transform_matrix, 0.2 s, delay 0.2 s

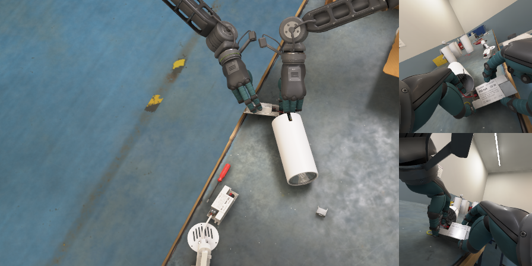R 468 201 34, 37 64 -67, 71 26 65, 34, tips 13 22 124, 23 71 125, 6 71 125, -10 43 56. L 455 280 26, 29 3 -96, -85 -45 -27, 24, tips 20 -21 125, 13 -77 127, 6 -44 74, -10 -40 66. Base. Camera 1242 498 1352, -42 -27 -87, -42 90 -8
right matrix: -0.592 0.714 0.374 0.468 0.722 0.265 0.639 0.201 0.357 0.648 -0.672 0.034; gripper: 0.034; thumb: 0.013 0.022 0.124; index: 0.023 0.071 0.125; middle: 0.006 0.071 0.125; ring: -0.010 0.043 0.056
left matrix: 0.438 -0.852 0.286 0.455 -0.894 -0.447 0.034 0.280 0.099 -0.270 -0.958 0.026; gripper: 0.024; thumb: 0.020 -0.021 0.125; index: 0.013 -0.077 0.127; middle: 0.006 -0.044 0.074; ring: -0.010 -0.040 0.066
base: 0.000 0.000 0.000

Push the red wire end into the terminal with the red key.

right matrix: -0.621 0.703 0.348 0.469 0.698 0.293 0.653 0.203 0.357 0.648 -0.672 0.034; gripper: 0.019; thumb: 0.018 0.053 0.114; index: 0.022 0.056 0.121; middle: 0.006 0.057 0.120
left matrix: 0.331 -0.894 0.301 0.455 -0.941 -0.335 0.041 0.277 0.064 -0.297 -0.953 0.026; gripper: 0.015; thumb: 0.022 -0.024 0.126; index: 0.015 -0.060 0.125; middle: 0.006 -0.044 0.075
